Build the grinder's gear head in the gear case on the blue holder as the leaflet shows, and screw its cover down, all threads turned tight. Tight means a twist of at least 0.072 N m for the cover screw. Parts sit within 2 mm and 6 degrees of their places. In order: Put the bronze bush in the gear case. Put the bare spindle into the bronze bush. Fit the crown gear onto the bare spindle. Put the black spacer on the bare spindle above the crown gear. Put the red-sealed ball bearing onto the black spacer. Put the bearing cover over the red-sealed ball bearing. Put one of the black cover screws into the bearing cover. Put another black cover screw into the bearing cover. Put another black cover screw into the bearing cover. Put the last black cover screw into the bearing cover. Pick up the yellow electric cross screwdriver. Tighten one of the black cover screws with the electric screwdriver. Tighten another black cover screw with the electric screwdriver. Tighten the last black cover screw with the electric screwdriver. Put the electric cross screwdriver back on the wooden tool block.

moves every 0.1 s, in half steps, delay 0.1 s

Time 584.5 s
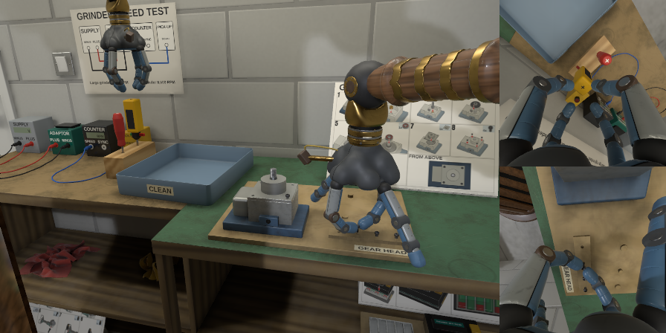C518 R552588411500600500589500545007t500487662i643500660m500514662r358500661e590494316 L401529544500600500475500403052t500536679i536500679m500465678r465500679e345449455

R474424514500496500500e511484529
R455426526500494500500e505488549
R438436536500492500500e496492569
R426450544500490500500e484498581
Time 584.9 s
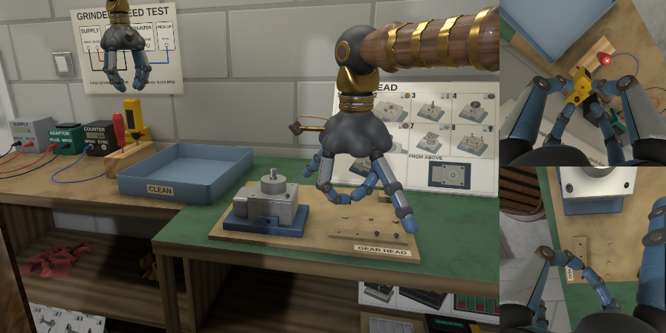C518 R547573415500600501588500547007t500487662i643500660m500514662r358500661e592490321 L401529543500600500475500403052t500536679i536500679m500465678r465500679e345449455

R421460547500490500500e478502585
R420466545498490501500e472502588
R420468545500490500500e469498590
R418468546500490500500e466496589
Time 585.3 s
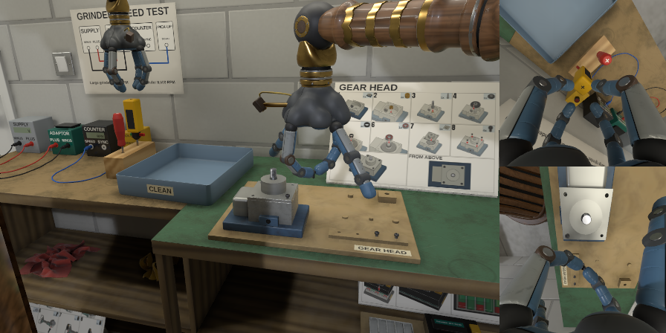C518 R530563425500600500584500554007t500487662i643500660m500514662r358500661e588490339 L401529544500600500475500403052t500536679i536500679m500465678r465500679e345449455

R420470545500488500500e461496585
R428486543501490502500e461498574
R438508537503492501500e462502559
R457536525503494501500e464510537
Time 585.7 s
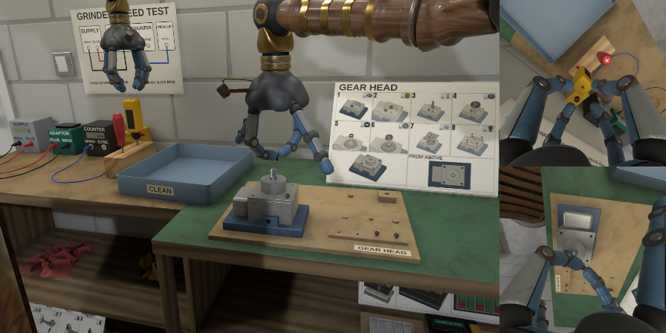C518 R512558436500600499580500560007t500487662i643500660m500514662r358500661e580489357 L401529544500600500475500403052t500536679i536500679m500465678r465500679e345449455

R474554514503496501500e470516516
R489552505e482518504
R499540498
R502522496
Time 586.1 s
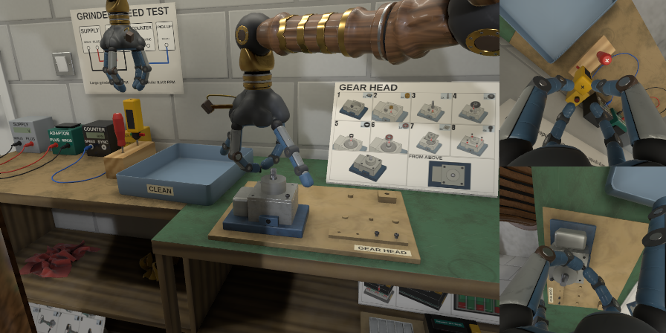C518 R505568440501600500578500563007t500487662i643500660m500514662r358500661e574492362 L401529544500600500475500403052t500536679i536500679m500465678r465500679e345449455

hold
hold
hold
hold
hold
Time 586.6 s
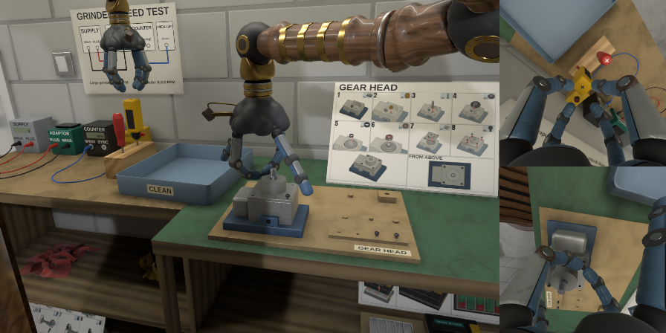C518 R505571440500600500578500563007t500487662i643500660m500514662r358500661e573493361 L401529544500600500475500403052t500536679i536500679m500465678r465500679e345449455

hold
R503502501
R502506503
R501506502
R502504499
